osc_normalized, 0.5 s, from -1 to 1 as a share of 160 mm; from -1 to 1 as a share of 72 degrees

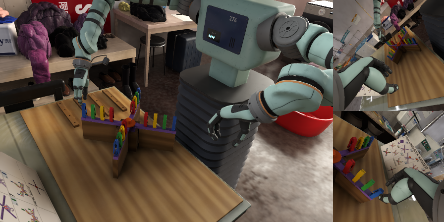R 544 -209 193, 0 0 -100, 71 71 0, 15, tips 13 20 104, 13 59 106, 5 37 62. L 417 337 341, 0 -1 -100, -34 94 -1, 31, tips 12 -18 104, 18 -61 105, 4 -62 105. Base. Camera 831 577 703, -56 -62 -55, -78 62 9

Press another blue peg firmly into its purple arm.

[0.004, -0.001, -0.156, -0.001, 0.001, -0.007, 0.81, -0.001, 0.031, 0.000, 0.000, -0.043, 0.000, 0.000, 0.000, 0.000, 0.000, 0.000, 0.000, 0.000, 0.000, 0.000, 0.23, 0.000, 0.000, 0.000, 0.000, 0.000, 0.000, 0.000, 0.000, 0.000, 0.000, 0.000, 0.000]
